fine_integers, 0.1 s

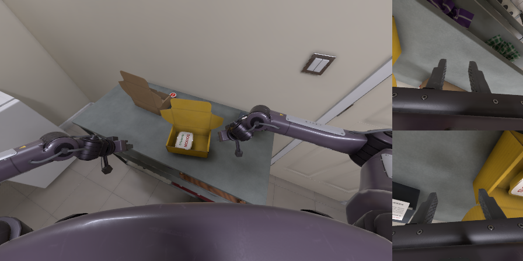R 492 -157 120, 42 10 -90, -20 98 1, 67. L 436 341 129, 48 -8 -87, -8 99 -13, 36. Base. Head -1 55. Camera 127 0 707, 57 -1 -82, -1 -100 0
49246,-15746,11963,-2735,26850,745,6712,43563,34107,12881,-1517,26394,-1522,3585,0,0,0,-146,9585

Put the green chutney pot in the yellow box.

48663,-20978,11902,-4828,26429,1185,6712,43571,34072,12948,-1522,26392,-1515,3585,-8,23,-4,-129,9587
